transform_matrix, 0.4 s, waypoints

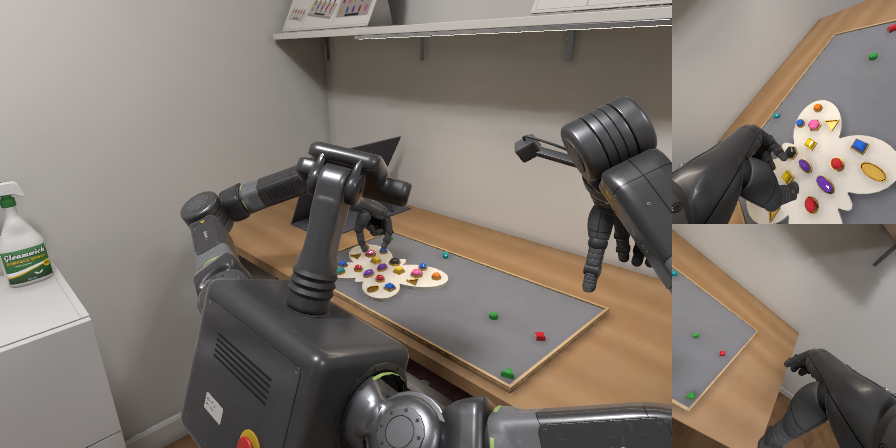R 436 -275 245, 0 0 -100, 100 0 0, 96, tips 15 -12 123, 21 106 124, 4 106 125, -13 107 122, -28 104 102. L 527 289 80, -1 0 -100, -92 38 1, 19, tips 15 -23 124, 15 -72 126, 6 -43 74, -10 -40 66, -21 -39 60. Base. Camera -215 -515 561, 58 73 -36, 77 -63 -6
right matrix: 0.000 1.000 -0.002 0.436 1.000 0.000 -0.002 -0.275 -0.002 -0.002 -1.000 0.245; gripper: 0.096; thumb: 0.015 -0.012 0.123; index: 0.021 0.106 0.124; middle: 0.004 0.106 0.125; ring: -0.013 0.107 0.122; little: -0.028 0.104 0.102
left matrix: -0.383 -0.924 -0.011 0.527 -0.924 0.383 0.005 0.289 0.000 0.012 -1.000 0.080; gripper: 0.019; thumb: 0.015 -0.023 0.124; index: 0.015 -0.072 0.126; middle: 0.006 -0.043 0.074; ring: -0.010 -0.040 0.066; little: -0.021 -0.039 0.060
base: 0.000 0.000 0.000

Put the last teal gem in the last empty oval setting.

right matrix: 0.000 1.000 -0.003 0.436 1.000 0.000 -0.001 -0.275 -0.001 -0.003 -1.000 0.245
left matrix: -0.752 -0.659 -0.005 0.673 -0.659 0.752 0.003 0.230 0.002 0.006 -1.000 0.075; thumb: 0.015 -0.023 0.125; index: 0.016 -0.071 0.126; middle: 0.006 -0.043 0.075; little: -0.021 -0.039 0.059
